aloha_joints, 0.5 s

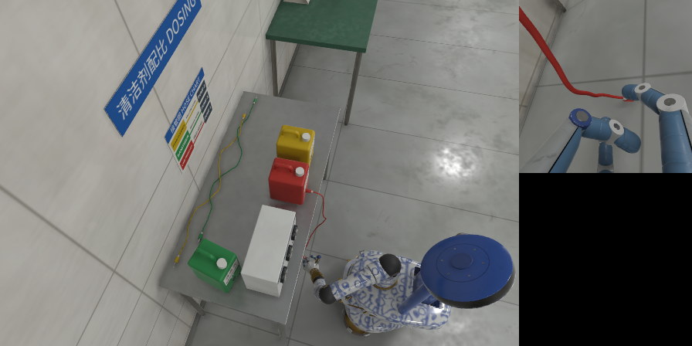R joints -40 99 -25 96 -97 30 -1, 486 -106 175, 44 -70 -56, -60 24 -76, 46, tips 0 29 102, 28 16 147, -28 16 147. Torso joints 134. Base. Camera 378 707 2559, 21 -48 -85, -95 -29 -8
[-0.704, 1.726, -0.433, 1.674, -1.696, 0.529, -0.021, 0.32, 0.000, 0.029, 0.102, 0.028, 0.016, 0.147, -0.028, 0.016, 0.147, 0.134, 0.000, 0.000, 0.000]

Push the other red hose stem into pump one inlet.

[-0.713, 1.750, -0.441, 1.675, -1.702, 0.547, -0.009, 0.32, 0.000, 0.029, 0.102, 0.028, 0.016, 0.147, -0.028, 0.016, 0.147, 0.134, 0.000, 0.000, 0.000]
